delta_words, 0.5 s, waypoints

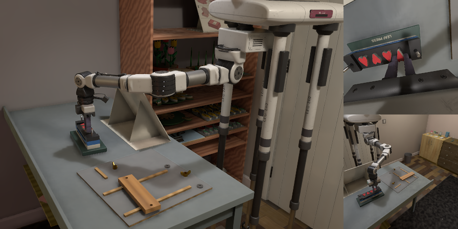R -355 579 1339, 1 100 0, 46 0 -89, 17. Base. Camera 677, 1 35 94, 100 -3 0

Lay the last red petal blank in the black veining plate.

R down 8 near 1 tipaway 0 close 2 B500500500
